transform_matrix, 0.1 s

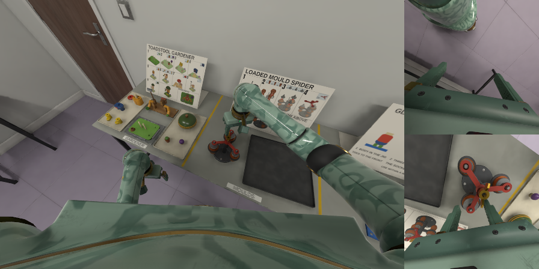R 466 -119 150, -1 1 -100, -28 96 2, 52. L 278 244 4, 0 0 -100, 0 100 0, 110. Base. Camera 108 5 659, 55 3 -83, 5 -100 0
right matrix: -0.960 -0.282 -0.007 0.466 -0.282 0.959 0.014 -0.119 0.003 0.016 -1.000 0.150; gripper: 0.052
left matrix: -1.000 0.000 -0.001 0.278 0.000 1.000 -0.001 0.244 0.001 -0.001 -1.000 0.004; gripper: 0.110
base: 0.000 0.000 0.000

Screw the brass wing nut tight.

right matrix: -0.946 -0.323 0.001 0.460 -0.323 0.946 0.015 -0.140 -0.005 0.014 -1.000 0.150
left matrix: -1.000 0.000 0.000 0.278 0.000 1.000 0.000 0.244 0.000 0.000 -1.000 0.004
